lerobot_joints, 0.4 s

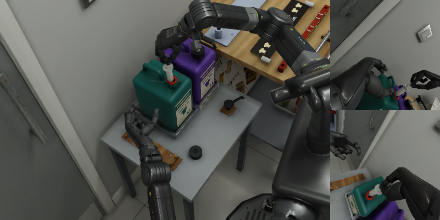R joints 85 50 -48 103 70 -86 23, 558 -227 369, 4 1 -100, 93 38 5, 0, tips 13 44 123, 23 48 125, 6 52 124, -10 43 56, -22 42 51. L joints 53 31 -54 105 23 -18 119, 561 -46 325, 9 -100 0, -100 -9 0, 50, tips 15 -14 124, 24 -79 126, 6 -80 126, -10 -40 66, -21 -39 60. Torso joints 190. Base. Camera 127 541 1397, 29 -47 -83, -91 -41 -8
{"right_j1.pos": 84.8, "right_j2.pos": 49.7, "right_j3.pos": -48.2, "right_j4.pos": 103.1, "right_j5.pos": 70.2, "right_j6.pos": -86.0, "right_j7.pos": 22.7, "right_grip.pos": 0, "right_thumb_x.pos": 13.4, "right_thumb_y.pos": 43.7, "right_thumb_z.pos": 122.5, "right_index_x.pos": 23.4, "right_index_y.pos": 48.4, "right_index_z.pos": 125.0, "right_middle_x.pos": 5.5, "right_middle_y.pos": 51.7, "right_middle_z.pos": 123.6, "right_ring_x.pos": -10.0, "right_ring_y.pos": 42.7, "right_ring_z.pos": 55.8, "right_little_x.pos": -21.7, "right_little_y.pos": 41.7, "right_little_z.pos": 51.2, "left_j1.pos": 52.6, "left_j2.pos": 30.8, "left_j3.pos": -53.9, "left_j4.pos": 105.5, "left_j5.pos": 23.3, "left_j6.pos": -17.9, "left_j7.pos": 119.3, "left_grip.pos": 52, "left_thumb_x.pos": 15.0, "left_thumb_y.pos": -14.2, "left_thumb_z.pos": 124.3, "left_index_x.pos": 23.6, "left_index_y.pos": -79.2, "left_index_z.pos": 125.6, "left_middle_x.pos": 6.5, "left_middle_y.pos": -79.5, "left_middle_z.pos": 125.5, "left_ring_x.pos": -10.0, "left_ring_y.pos": -40.3, "left_ring_z.pos": 65.8, "left_little_x.pos": -21.2, "left_little_y.pos": -39.4, "left_little_z.pos": 59.5, "t1.pos": 189.6, "forward.pos": 0.0, "left.pos": 0.0, "turn_left.pos": 0.0}

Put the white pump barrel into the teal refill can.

{"right_j1.pos": 83.5, "right_j2.pos": 51.8, "right_j3.pos": -47.3, "right_j4.pos": 106.7, "right_j5.pos": 69.3, "right_j6.pos": -84.2, "right_j7.pos": 23.8, "right_grip.pos": 0, "right_thumb_x.pos": 16.1, "right_thumb_y.pos": 50.2, "right_thumb_z.pos": 120.5, "right_index_x.pos": 21.9, "right_index_y.pos": 44.3, "right_index_z.pos": 123.3, "right_middle_x.pos": 5.9, "right_middle_y.pos": 50.6, "right_middle_z.pos": 123.0, "right_ring_x.pos": -10.3, "right_ring_y.pos": 42.3, "right_ring_z.pos": 56.2, "right_little_x.pos": -21.2, "right_little_y.pos": 41.3, "right_little_z.pos": 51.4, "left_j1.pos": 52.6, "left_j2.pos": 30.8, "left_j3.pos": -53.9, "left_j4.pos": 105.5, "left_j5.pos": 23.3, "left_j6.pos": -17.9, "left_j7.pos": 119.3, "left_grip.pos": 52, "left_thumb_x.pos": 15.1, "left_thumb_y.pos": -13.8, "left_thumb_z.pos": 124.3, "left_index_x.pos": 23.5, "left_index_y.pos": -79.0, "left_index_z.pos": 125.5, "left_middle_x.pos": 6.4, "left_middle_y.pos": -79.3, "left_middle_z.pos": 125.5, "left_ring_x.pos": -10.0, "left_ring_y.pos": -40.2, "left_ring_z.pos": 65.7, "left_little_x.pos": -20.9, "left_little_y.pos": -39.4, "left_little_z.pos": 59.6, "t1.pos": 189.7, "forward.pos": 0.2, "left.pos": -0.1, "turn_left.pos": 0.0}
